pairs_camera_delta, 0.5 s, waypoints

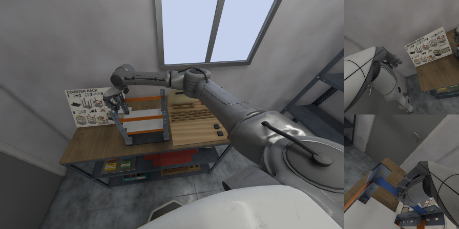R -332 -37 684, -2 67 74, -98 14 -15, 0, tips 17 44 134, 25 58 135, 7 58 135, -12 57 131. L -591 -29 252, 0 68 73, 39 67 -63, 104, tips 9 10 133, 25 -112 135, 7 -113 135, -11 -113 131. Base. Head -23 47. Camera 1600, 0 -68 -73

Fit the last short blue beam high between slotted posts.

R: position x=+4 y=+10 z=+11 rotation rx=+0.1 ry=+0.0 rz=+0.0 thumb thumb_x=-4 thumb_y=+15 thumb_z=-6 index index_x=-2 index_y=-8 index_z=-3 middle middle_x=+0 middle_y=-4 middle_z=-2 ring ring_x=+0 ring_y=-1 ring_z=-1 | L: position x=+0 y=+0 z=+0 | base forward=+0 left=+0 turn_left=+0.0 | head pan=-0.1 tilt=+0.1
